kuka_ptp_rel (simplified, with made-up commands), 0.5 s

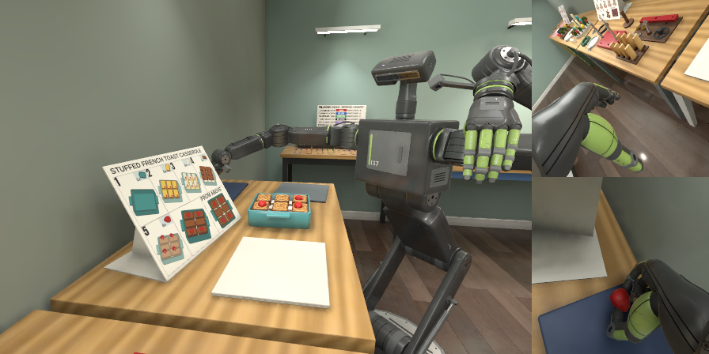R joints 91 52 -110 58 96 -37 7, 636 -444 866, -1 -1 -100, 100 0 -1, 20, tips 16 23 106, 17 71 107, 6 44 71, -9 40 63, -21 40 57. L joints 105 82 -60 128 83 -110 63, 352 369 1140, 1 0 -100, -91 -42 -1, 96, tips 15 12 123, 21 -106 124, 4 -106 125, -13 -107 122, -28 -104 102. Torso joints 385. Base. Camera 954 623 1247, -49 -84 -23, -86 51 0

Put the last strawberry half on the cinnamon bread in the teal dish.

R: GRIP(15.9)
R: SET_thumb({thumb_x 0.8, thumb_y 2.8, thumb_z 0.0})
R: SET_index({index_x 0.3, index_y -2.4, index_z -0.5})
R: SET_little({little_x -0.2, little_y 0.0, little_z -1.0})
